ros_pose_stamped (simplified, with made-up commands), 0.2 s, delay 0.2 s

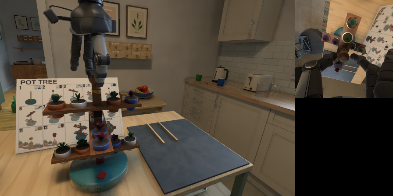R 707 252 328, -1 0 -100, 100 -1 -1, 41, tips 0 -33 176, 30 125 157, 0 31 178, -30 124 157. Camera 285 389 399, 75 -59 -29, -60 -80 5
pose: {position: {x: 0.7070, y: 0.2518, z: 0.3276}, orientation: {x: -0.712, y: -0.702, z: 0.005, w: 0.004}}
gripper: {position: 0.0407}
thumb: {thumb_x: 0.0000, thumb_y: -0.0330, thumb_z: 0.1763}
index: {index_x: 0.0303, index_y: 0.1250, index_z: 0.1568}
middle: {middle_x: 0.0000, middle_y: 0.0310, middle_z: 0.1779}
ring: {ring_x: -0.0303, ring_y: 0.1240, ring_z: 0.1571}

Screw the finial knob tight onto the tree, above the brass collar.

pose: {position: {x: 0.7073, y: 0.2524, z: 0.3278}, orientation: {x: -0.416, y: -0.909, z: 0.003, w: 0.008}}
gripper: {position: 0.0412}
thumb: {thumb_x: 0.0000, thumb_y: -0.0331, thumb_z: 0.1762}
index: {index_x: 0.0303, index_y: 0.1254, index_z: 0.1562}
middle: {middle_x: 0.0000, middle_y: 0.0310, middle_z: 0.1777}
ring: {ring_x: -0.0303, ring_y: 0.1248, ring_z: 0.1562}
